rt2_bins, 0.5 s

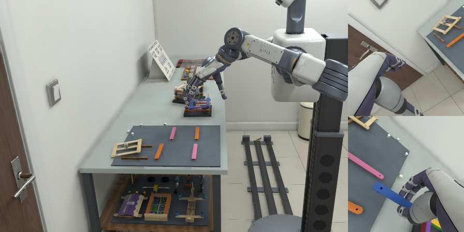R 528 -188 134, 0 0 -100, 100 9 0, 15, tips 14 31 125, 24 62 125, 6 62 125, -10 40 62, -21 39 57. L 374 388 368, 0 0 -100, -100 0 0, 96, tips 15 12 123, 21 -106 124, 4 -106 125, -13 -107 122, -28 -104 102. Base. Camera 236 1556 761, 20 -91 -37, -98 -20 -6

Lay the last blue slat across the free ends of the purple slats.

0 156 38 136 126 128 126 254 128 128 128 128 128 128 128 128 128 128 128 128 128 128 128 128 128 128 128 128 128 0 128 128 128 128 128 128 128 128 128 128 128 128 128 128 128 128 128 128
